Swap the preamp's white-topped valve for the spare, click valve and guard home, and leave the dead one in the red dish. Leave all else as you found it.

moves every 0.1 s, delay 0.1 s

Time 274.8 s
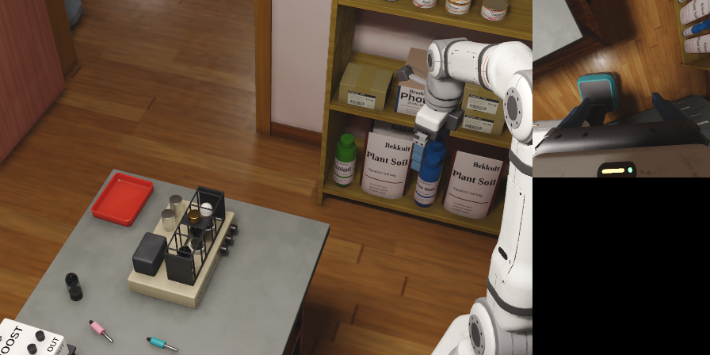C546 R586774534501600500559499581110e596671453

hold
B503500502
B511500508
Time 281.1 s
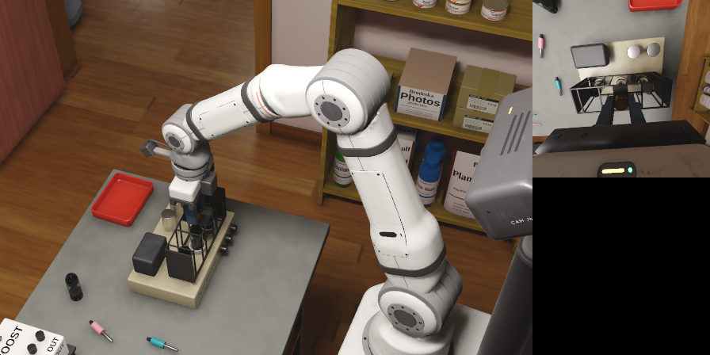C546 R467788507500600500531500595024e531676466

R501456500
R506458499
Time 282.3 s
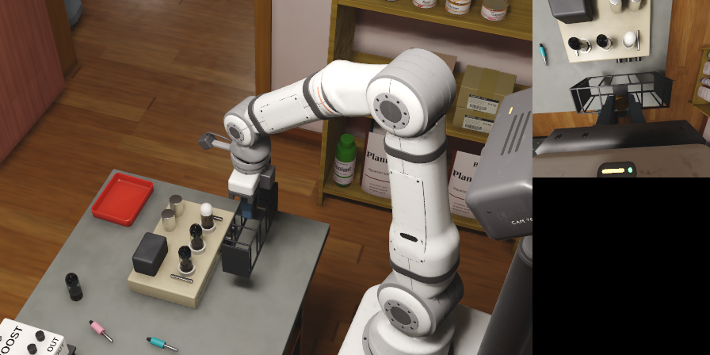C546 R495787505500600500531500595024e549669458

R500523500
R501510500
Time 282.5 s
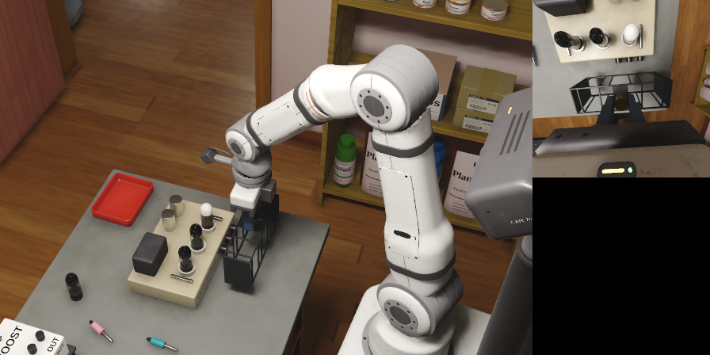C546 R495795505500600500531500595024e545671462

R500502500
hold
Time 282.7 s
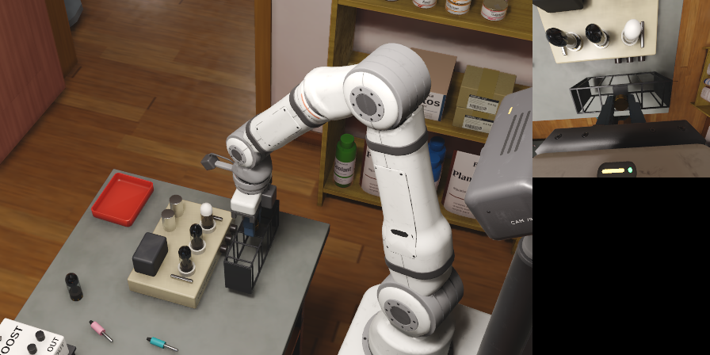C546 R495798505500600500531500595024e543671463

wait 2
R500506500
R500512500
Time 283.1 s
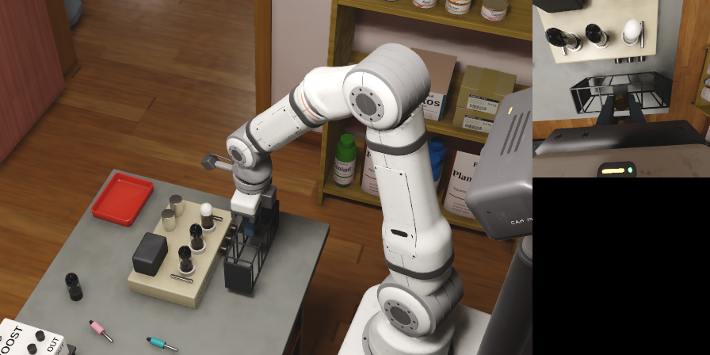C546 R495798505500600500531500595024e543671463

R500512500
R500509500
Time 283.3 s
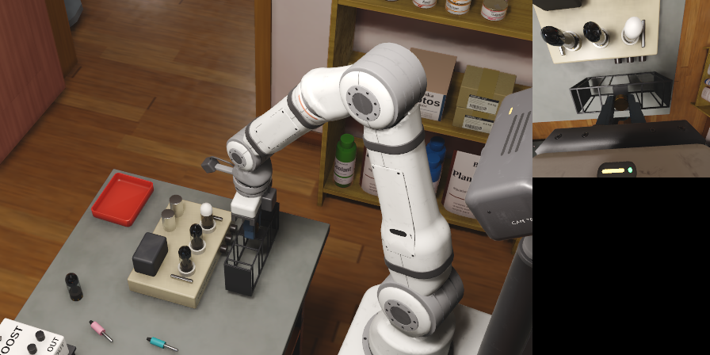C546 R495801505500600500531500595024e541672465

R500506500
R500504500499500500518
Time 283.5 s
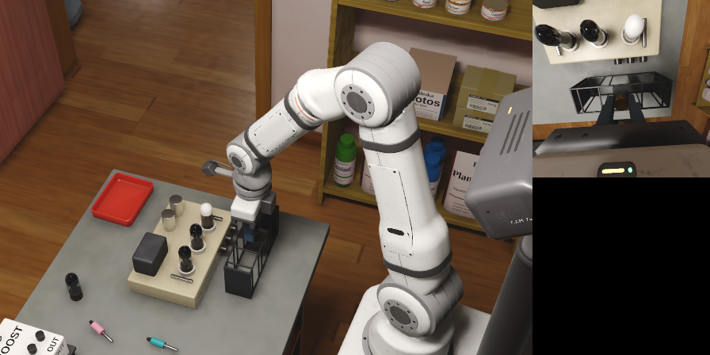C546 R495803505500600500531500595024e540673466

hold
hold
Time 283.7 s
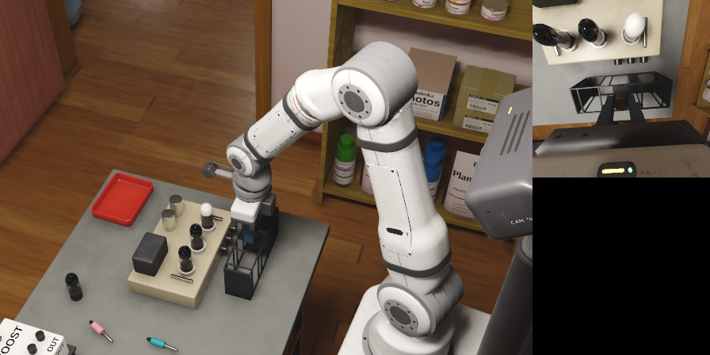C546 R495803505500600500531500595024e540673467

hold
hold
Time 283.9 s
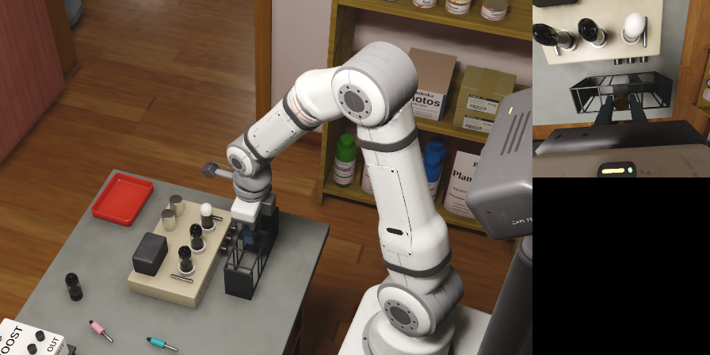C546 R495804505500600500531500595033e539673467

hold
hold
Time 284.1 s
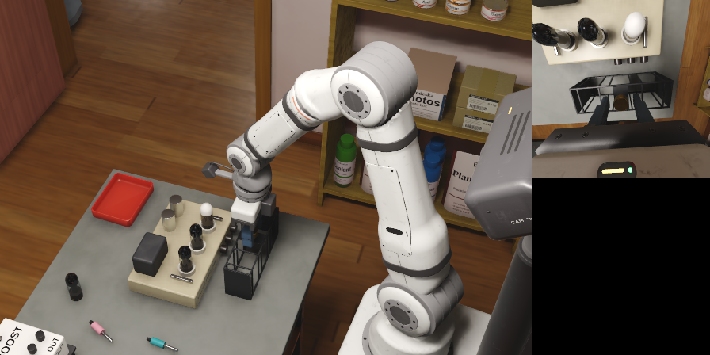C546 R495804505500600499531501595042e539673467

hold
R500491500
R499480500
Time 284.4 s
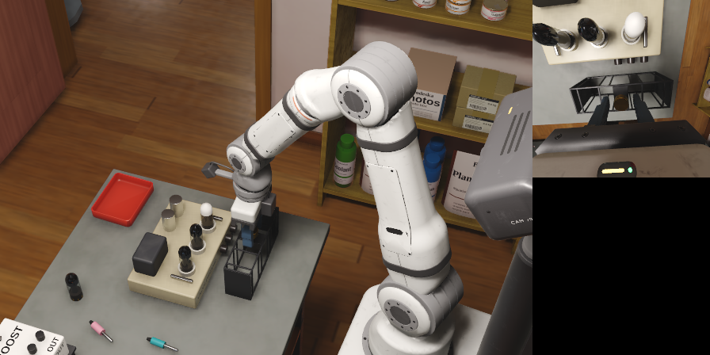C546 R495804505500600499531501595042e539673467

R496471503
R489469507
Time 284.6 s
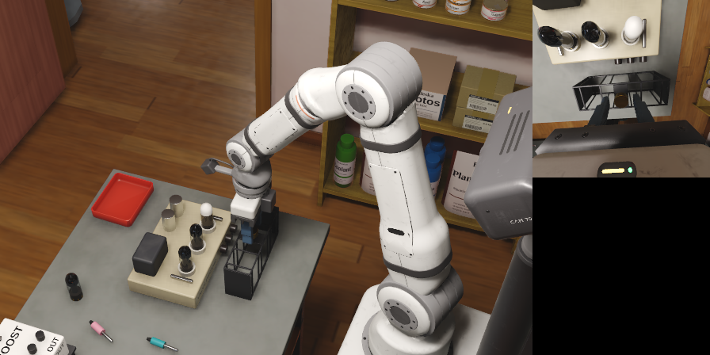C546 R495800505500600499531501595042e542672465

R476478515
R464489522
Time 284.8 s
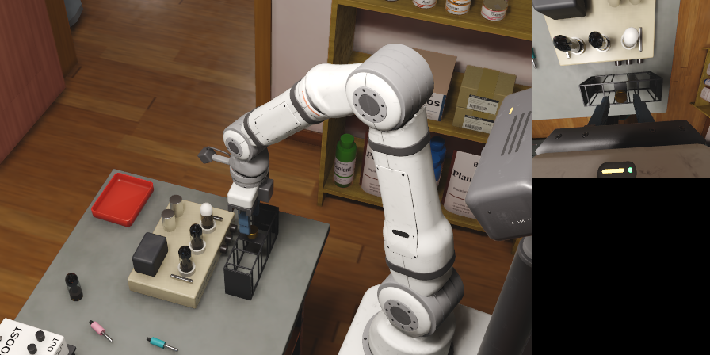C546 R493793507500600500531501595042e544671463

R459500526
R461506526
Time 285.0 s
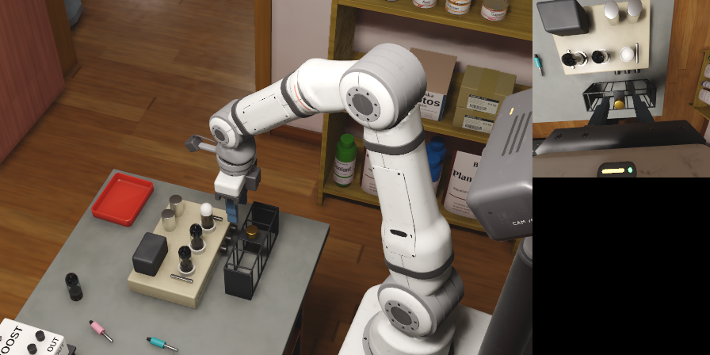C546 R485790511500600499531501595042e540673465

R470506520
R479505513
